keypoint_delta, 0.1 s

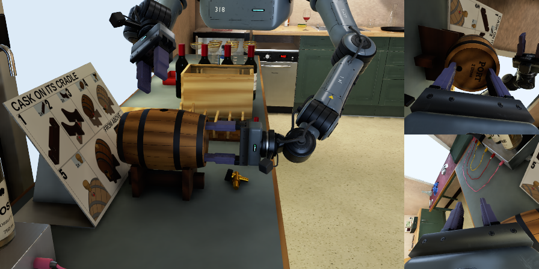R -99 171 749, 7 51 -85, -73 61 31, 40. L 17 341 833, -99 1 12, -1 -100 0, 70. Base. Camera 464, 0 36 93, 100 0 0

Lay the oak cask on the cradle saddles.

R500500500 L499501500500504501500495501 B500500500
